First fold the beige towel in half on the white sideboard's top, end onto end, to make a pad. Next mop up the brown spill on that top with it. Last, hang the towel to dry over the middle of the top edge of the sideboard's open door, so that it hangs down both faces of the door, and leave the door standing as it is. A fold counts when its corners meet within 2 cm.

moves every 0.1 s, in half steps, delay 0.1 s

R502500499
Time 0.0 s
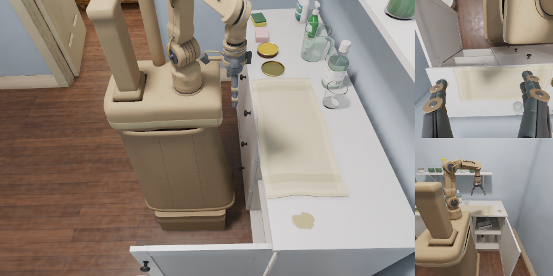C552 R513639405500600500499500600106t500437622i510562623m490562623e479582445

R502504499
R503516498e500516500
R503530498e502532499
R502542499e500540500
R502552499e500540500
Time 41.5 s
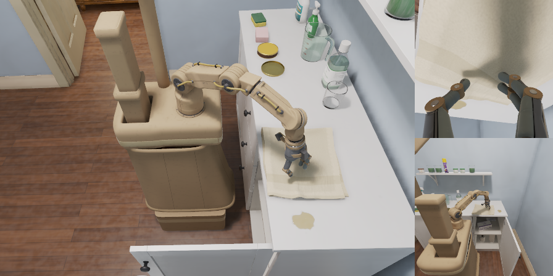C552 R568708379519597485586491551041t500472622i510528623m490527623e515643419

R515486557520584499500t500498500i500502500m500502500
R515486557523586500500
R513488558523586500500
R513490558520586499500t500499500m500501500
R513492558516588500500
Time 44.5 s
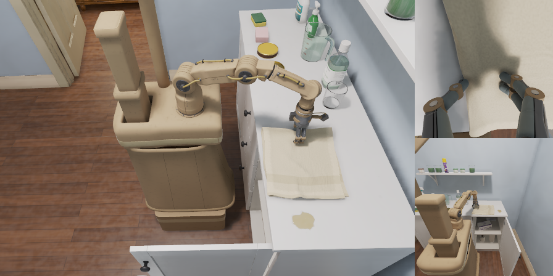C552 R577716421500600498496498400043t500471622i510529623m490529623e527649436

Rt500523492i500481496m500481496
Rt500524491i500478495m500479495
Rt500519493i500481495m500481495
Rt500508499i500490498m500490498
Rt500502502i500496501m500494500
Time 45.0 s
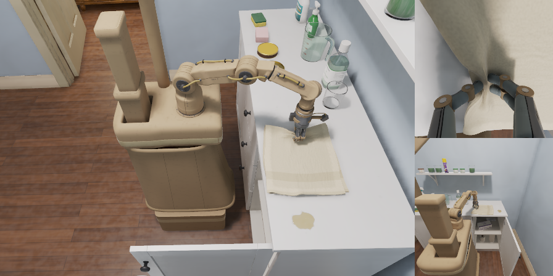C552 R577717421500600498496498400006t500492616i510511619m490514620e527649436

Rt500501502i500498501m500495500
Rt500502500i500497500m500493499
Rt500506498i500494498m500490498
Rt500509497i500492498m500488497
Rt500517491i500486494m500482493
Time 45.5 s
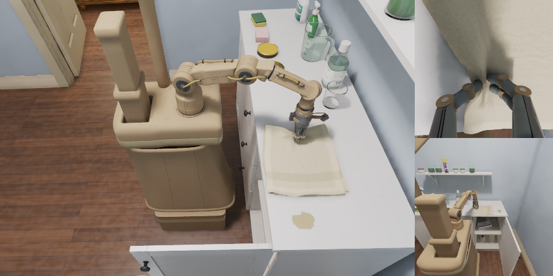C552 R577716421500600498496498400006t500492619i510510621m490513622e527649436

Rt500518490i500485493m500481492
Rt500519490i500484493m500480492
Rt500518489
Rt500518489
Rt500519489m500480491
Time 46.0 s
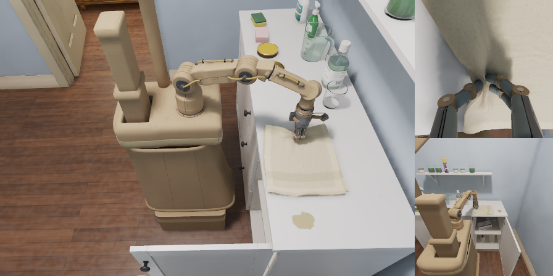C552 R577716421500600498496498400003t500493619i510508621m490513622e527649436

hold
hold
R502502486503500500500
R500498472
R499500460502500499500m500480491
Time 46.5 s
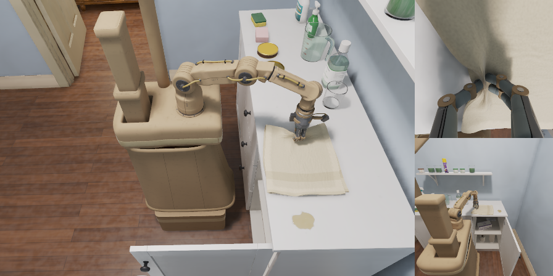C552 R577716420500600499496499400003t500493619i510508621m490512622e527650436

R497500451499500496500i500485492
R498500446497500492500
R497500444497500492500
R497500444497500492500
R499500447494500492500
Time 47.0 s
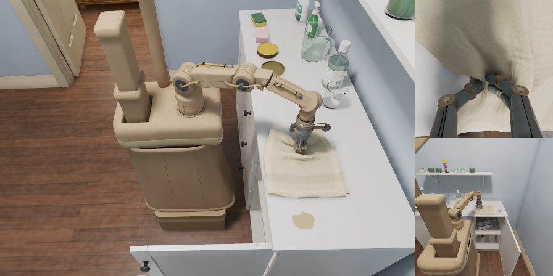C552 R576716407505600498496498400002t500493619i510508621m490511622e525651429

R497500448494500492500
R497502448494500492500
R497502448493500491500i500484492
R497500448493500491500
R497500448493500491500
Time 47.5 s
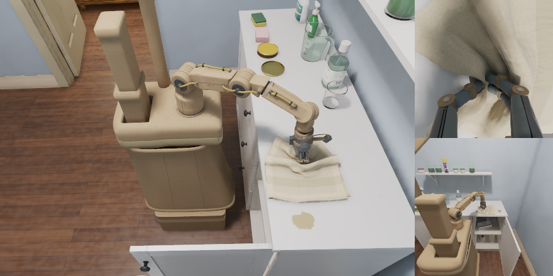C552 R575715393513599492495493400002t500493619i510508621m490511622e522652424

R498502453491500492500
R499502473
hold
hold
R502502499
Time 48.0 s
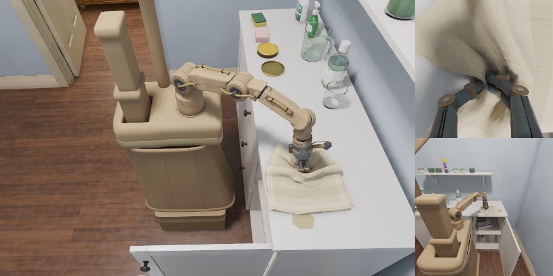C552 R575715385518598488495489401002t500493619i510508621m490511622e521652421

hold
hold
R500500484498500497500
R498500468495500494500
R499500463492500493500
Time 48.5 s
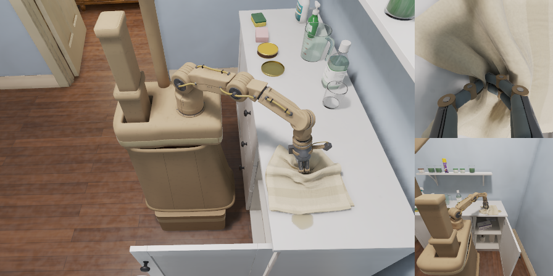C552 R575715383519597487495488401002t500493619i510508621m490511622e520652420

R499500463491500492500
R499500463491500492500
R497500464492502493500
R498500466492502493500
R498500466491500492500
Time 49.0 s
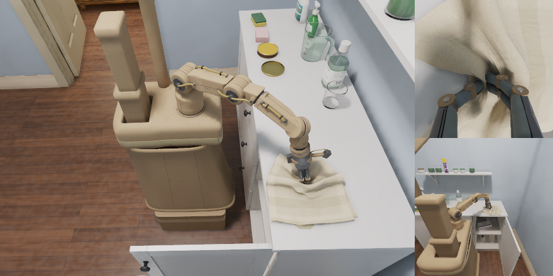C552 R574715373526595480493481402002t500493619i510508621m490511622e518653417

R498500466491500492500
R500500467491500495500
R498500466491500495500
R497500467489502493500
R497500467489502493500
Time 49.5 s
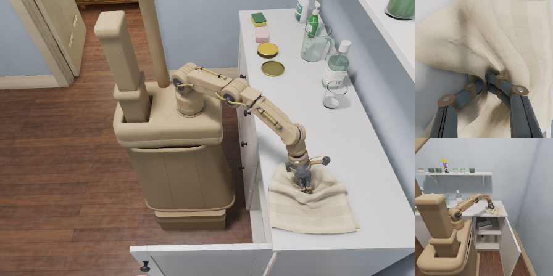C552 R573715364531591472492473404002t500493619i510508621m490511622e516653414

R497500467489500493500
R498500466489500493500
R497500467489502493500
R497500467491502495500
R498500468491500495500m500481491
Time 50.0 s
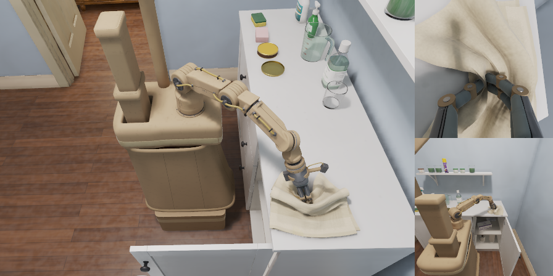C552 R572715355537585463489465407002t500493619i510508621m490511622e514654412

R498500468488500494500
R496500470488502494500
R496500470489502493500
R498500468489500493500
R498500468489500493500
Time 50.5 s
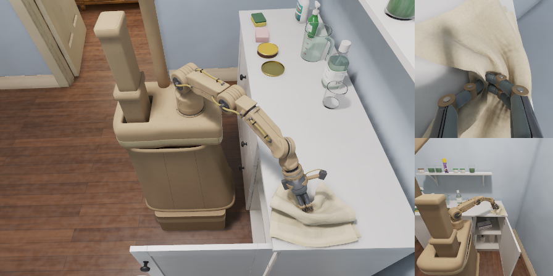C552 R571714346541579455486456411002t500493619i510508621m490511622e513656410

R498502471491502495500
R498502481495502497500
hold
hold
hold
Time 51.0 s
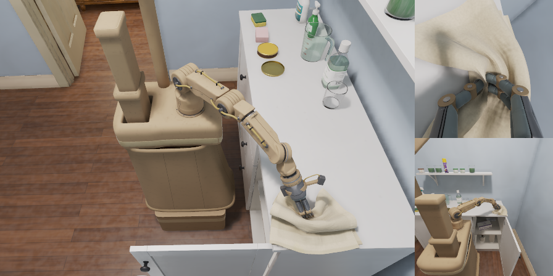C552 R571714341543575450484452414002t500493619i510508621m490511622e512659408

R499492518507500505500
R496484537513498510500
R495480542517498512500
R495478542517500512500
R493474539517500512500
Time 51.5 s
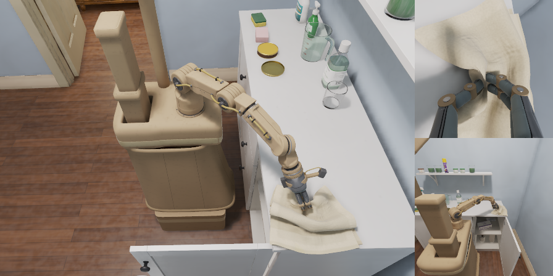C552 R570711349538583458487460409002t500493619i510508621m490511622e512654410

R490470533517498512500
R488464530512498508500
R487458528507500505500
R483448524504500505500
R482442519504498505500
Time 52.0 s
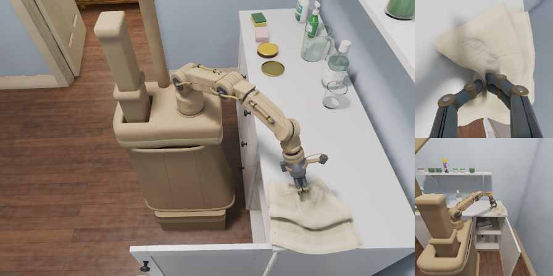C552 R566701357532589468491469405002t500493619i510508621m490511622e512646413

R478438515504498505500
R475436507504500505500
R473438498501500504500
R471440492
R466440483493500501500
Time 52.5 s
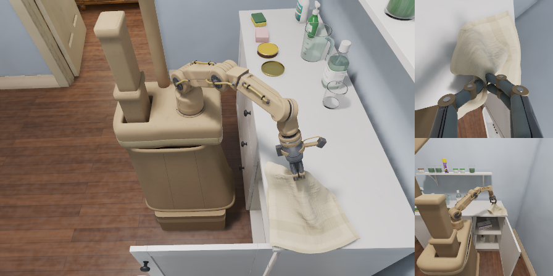C552 R560684359529591469493470405002t500493619i510508621m490511622e508637416

R463442476484500500500
R460444468482500499500
R456442464482502496500
R455442459482502496500
R454444458482502496500
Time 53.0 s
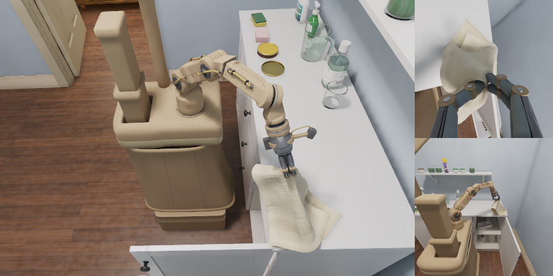C552 R548667351531585457492457410002t500493619i510508621m490511622e500629418

R451450454483502498500
R452456452482502499500
R449464449478502502500
R447472445478504505500
R445482444478506505500
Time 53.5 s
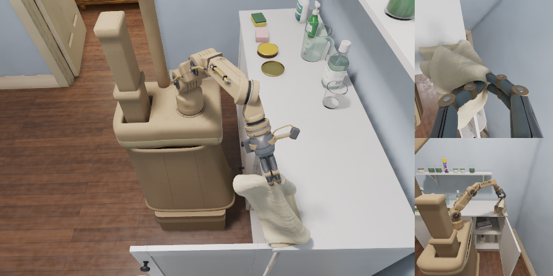C552 R532654336530575441490441420002t500493619i510508621m490511622e492626416

R446488441477506506500t500519489
R443490441477506506500
R442492439477506506500
R444496442477506506500
R445498447477506506500m500480490
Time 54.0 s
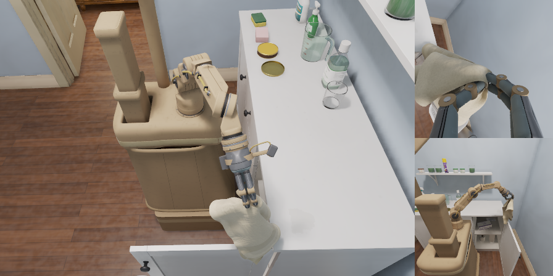C552 R518652321524563426490426433001t500494619i510508622m490511623e488627413

R444498452479504509500
R442500456483506508500
R442504462486506508500
R441506465489506509500
R442508469490508510500i500483491
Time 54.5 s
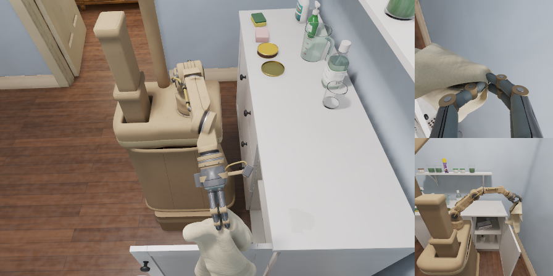C552 R501652309516552416493416446001t500494619i510508622m490511623e483630409

R443508473490508510500
R442508475490508510500m500479490
R446508477492506509500
R469506486495504507500
R492502496
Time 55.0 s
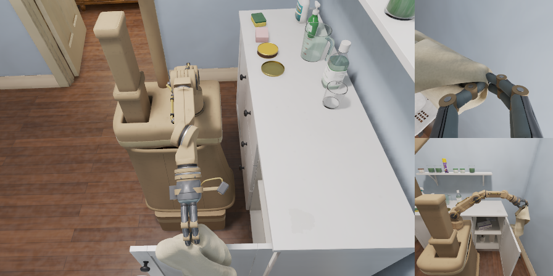C552 R485655302507547412497412453001t500494619i510508622m490511623e478633405

hold
hold
hold
hold
hold
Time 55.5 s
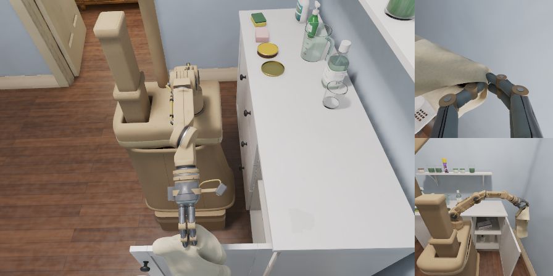C552 R485655302506546412497412453001t500494619i510508622m490511623e478634405

R504498502
hold
hold
hold
hold
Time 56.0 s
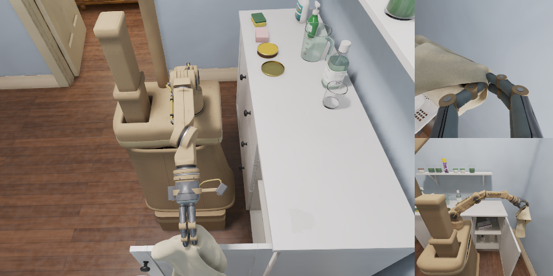C552 R485655302506546412497412454001t500494619i510508622m490511623e478634405

hold
hold
hold
hold
hold
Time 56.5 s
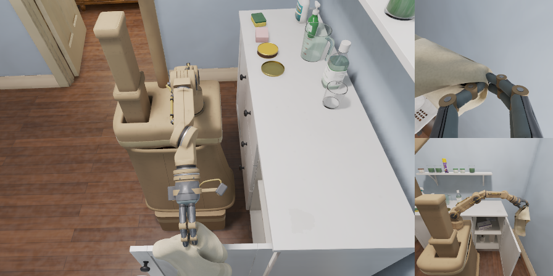C552 R485655302506546412497412453001t500494619i510508622m490511623e478634405

hold
hold
hold
hold
hold
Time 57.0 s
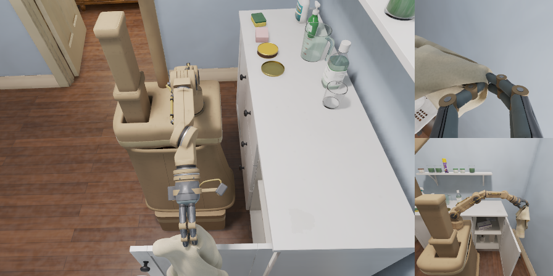C552 R485655302506546412497412453001t500494619i510508622m490511623e478634405

hold
hold
hold
hold
hold
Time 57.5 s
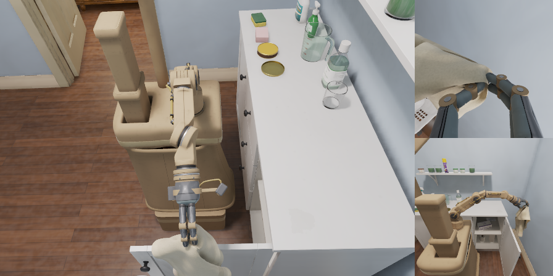C552 R485655302506546412497412453001t500494619i510508622m490511623e478634405

hold
hold
hold
hold
hold
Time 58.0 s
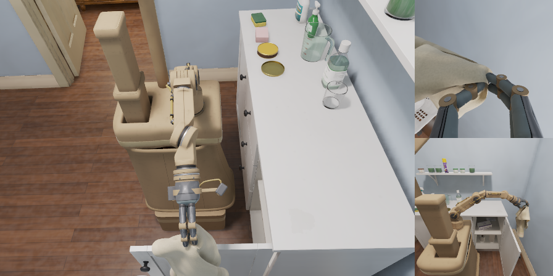C552 R485655302506546412497412453001t500494619i510508622m490511623e478634405

hold
hold
hold
hold
hold
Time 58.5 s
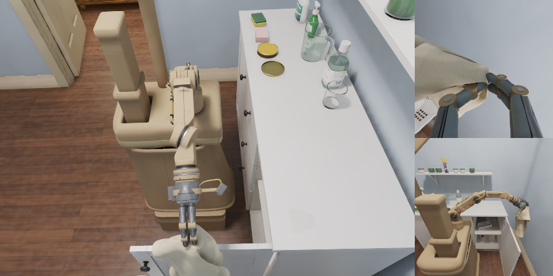C552 R485655302506546412497412453001t500494619i510508622m490511623e478634405

hold
hold
hold
hold
hold
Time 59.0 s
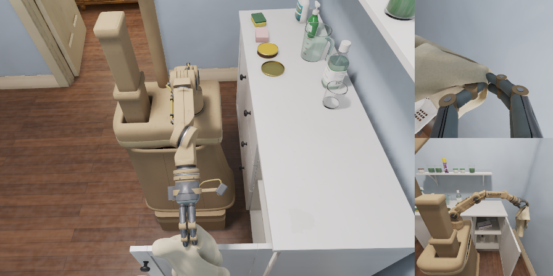C552 R485655302506546412497412453001t500494619i510508622m490511623e478634405

hold
hold
hold
hold
hold
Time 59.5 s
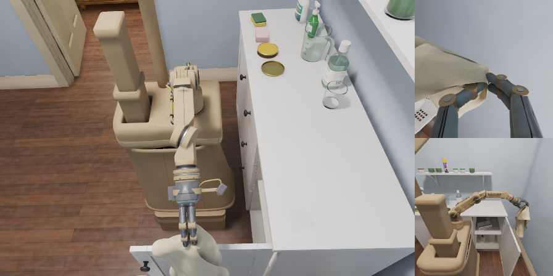C552 R485655302506546412497412453001t500494619i510508622m490511623e478634405

hold
hold
hold
hold
hold
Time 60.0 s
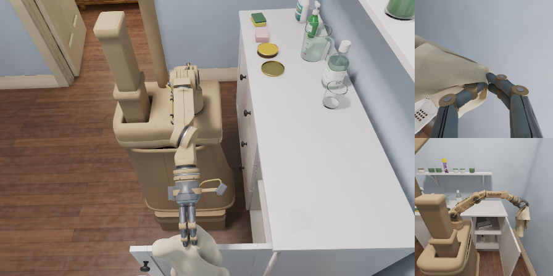C552 R485655302506546412497412453001t500494619i510508622m490511623e478634405

hold
hold
hold
hold
hold
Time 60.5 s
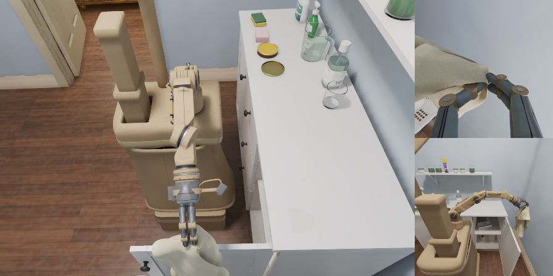C552 R485655302506546412497412453001t500494619i510508622m490511623e478634405

hold
hold
hold
hold
hold
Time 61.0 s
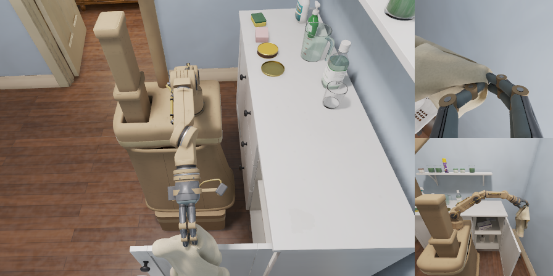C552 R485655302506546412497412453001t500494619i510508622m490511623e478634405

hold
hold
hold
hold
hold
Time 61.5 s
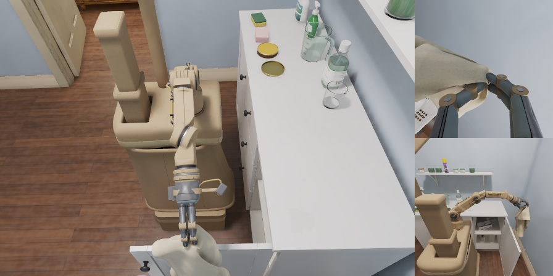C552 R485655302506546412497412453001t500494619i510508622m490511623e478634405

hold
hold
hold
R502528493503500500500
R503556485506500501500
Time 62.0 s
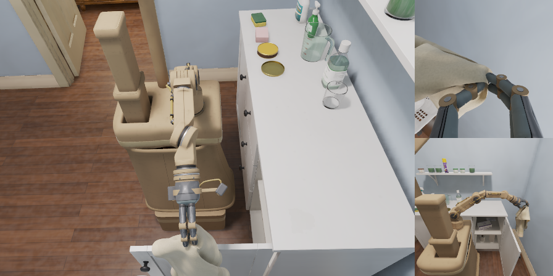C552 R485655302506546412497412453001t500494619i510508622m490511623e478634405

R503564485508500501500
R503562488508500501500
R502564493508500501500
R503566498511500501500
R501568502511500501500
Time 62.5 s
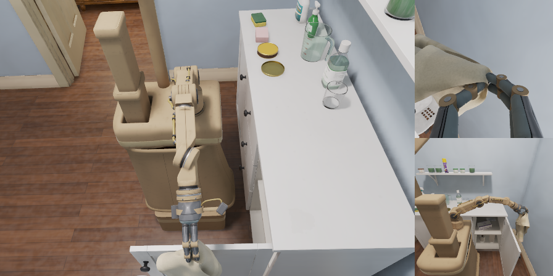C552 R485675298506555416498416445001t500494619i510508622m490511623e478644399

R502566506511500501500
R501560514514500502500
R502552522517500502500t500519488
R502538532522500503500
R503528539530500502500
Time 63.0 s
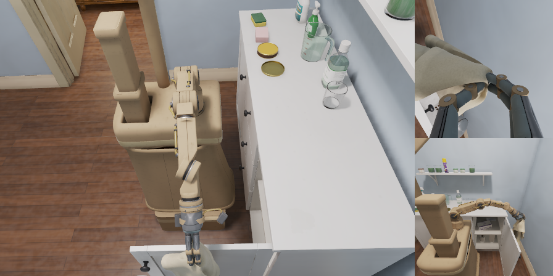C552 R485691303505566425499425433001t500494619i510508622m490511623e478646398

R502522547535500503500
R501518550537500501500
R501514553535500503500
R502516554532500502500
R502516554530500502500
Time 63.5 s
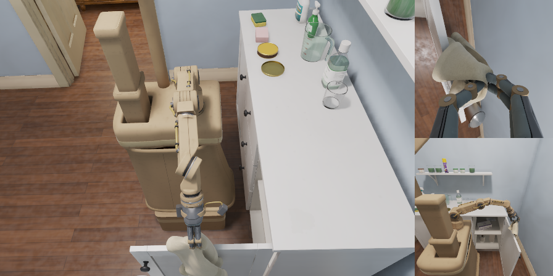C552 R485696315504585448500447415001t500494619i510508622m490511623e479647398

R501518553530500502500
R501520550530500502500
R500524546530500502500
R501528543522500503500
R501532540515500503500
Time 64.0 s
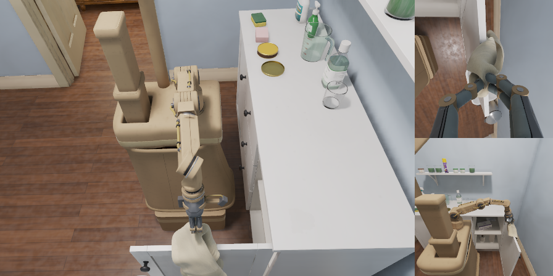C552 R485702328502596472501472404001t500494619i510508621m490511623e479647398

R501536540510500503500
R501538537508500501500i500483492
R502538532508500501500
R501540524507500502500
R504540518504500502500
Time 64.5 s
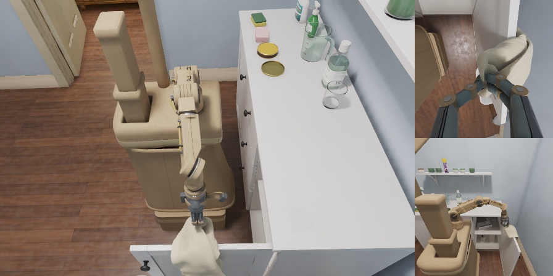C552 R485713338501598480501480402001t500493620i510508622m490510623e479642400

R503540513503502500500
R501542507
R501542502498500501500
R502542496
R502542493
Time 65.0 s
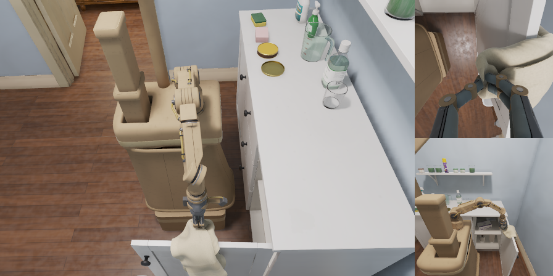C552 R485724340500598481501481402001t500493620i510508622m490510623e480645399

R503542490497500500500
R503540490
R501524494i500483491
R500508497
hold
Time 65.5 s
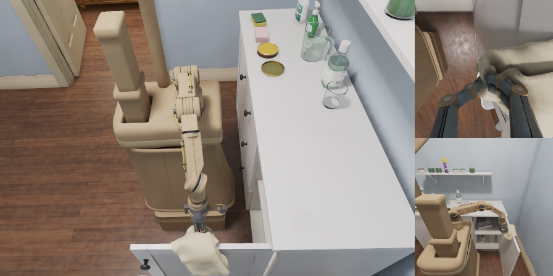C552 R485733338500598480501480402001t500493620i510508622m490510623e480652396

hold
hold
hold
hold
hold
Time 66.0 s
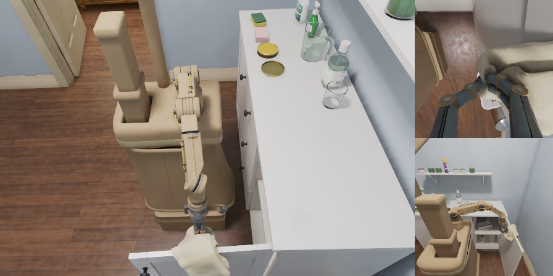C552 R485733338500598480501480402001t500493620i510508622m490510623e480652396

hold
hold
hold
hold
hold
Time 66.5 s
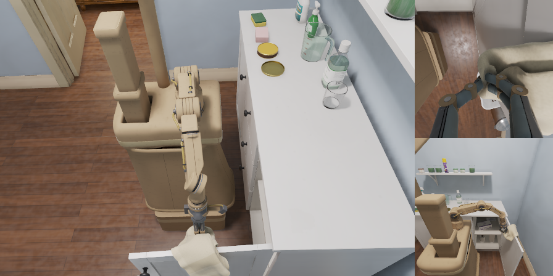C552 R485733338500598480501480402001t500493620i510508622m490510623e480652396

hold
R502488496
R502474493
R503470490
R503472490
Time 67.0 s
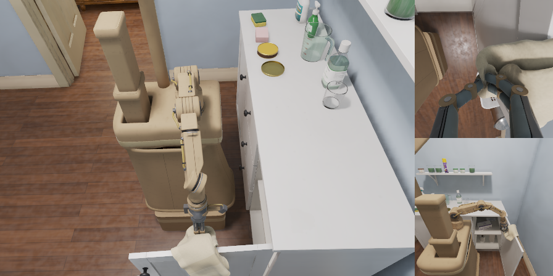C552 R485729336500598480501480402001t500493620i510508622m490510623e480651396

R503474488498500501500
R502476486497500500500
R502480483496500498500
R502482480493500498500
R501482479492500499500
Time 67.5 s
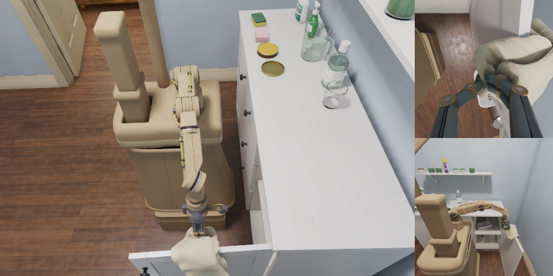C552 R485723332501597477501477403001t500493620i510508622m490510623e480652396

R501484479492500499500
R503486478492500499500
R503488478492500499500
R502492486
hold
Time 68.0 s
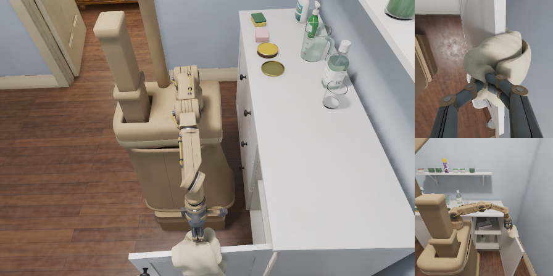C552 R485719327502595470501470405001t500494620i510508622m490510623e479653396

hold
hold
hold
hold
R502502499
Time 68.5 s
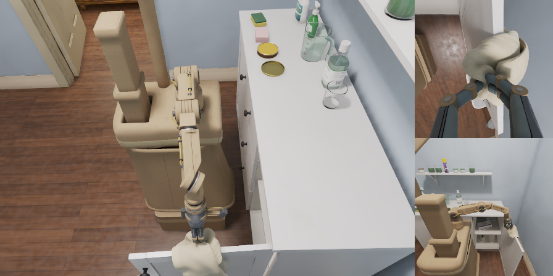C552 R485719326502595470501470405001t500494620i510508622m490510623e479654395

hold
hold
hold
hold
hold
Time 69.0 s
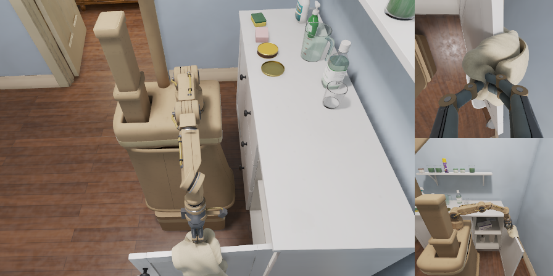C552 R485719326502595470501470405001t500494620i510508622m490510623e479654395

hold
R502506509503500500500
R501512517507500502500
R502514522508500504500
R503514520507500502500
